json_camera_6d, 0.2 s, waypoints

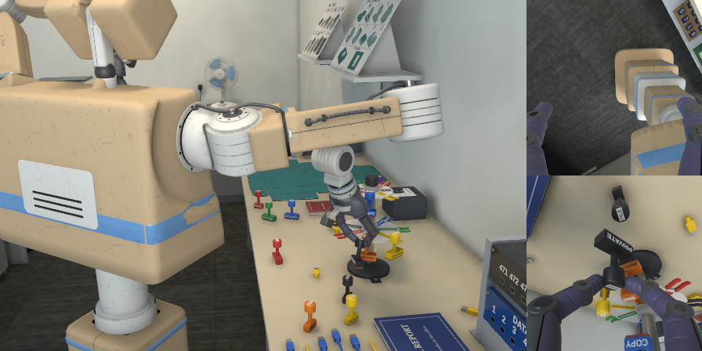R 221 145 1160, 34 77 55, -67 -21 71, 18, tips 0 -18 146, 0 16 146. L -378 -156 1293, 2 96 29, 86 13 -49, 126, tips 0 75 146, 0 -74 147. Base. Camera 635, -3 -96 -29
{"right": {"position": [0.221, 0.145, 1.160], "rotation": [-0.655, 0.609, -0.446, -0.675, -0.206, 0.709], "gripper": 0.018, "thumb": [0.000, -0.018, 0.146], "index": [0.000, 0.016, 0.146]}, "left": {"position": [-0.378, -0.156, 1.293], "rotation": [0.502, -0.266, 0.823, 0.864, 0.129, -0.486], "gripper": 0.126, "thumb": [0.000, 0.075, 0.146], "index": [0.000, -0.074, 0.147]}, "base": [0.000, 0.000, 0.000]}

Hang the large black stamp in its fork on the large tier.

{"right": {"position": [0.162, 0.127, 1.210], "rotation": [-0.736, 0.604, -0.307, -0.533, -0.236, 0.812], "gripper": 0.004, "thumb": [0.000, -0.010, 0.143], "index": [0.000, 0.005, 0.142]}, "left": {"position": [-0.379, -0.156, 1.294], "rotation": [0.502, -0.267, 0.823, 0.864, 0.127, -0.487], "gripper": 0.126, "thumb": [0.000, 0.075, 0.146], "index": [0.000, -0.074, 0.147]}, "base": [0.000, 0.000, 0.000]}
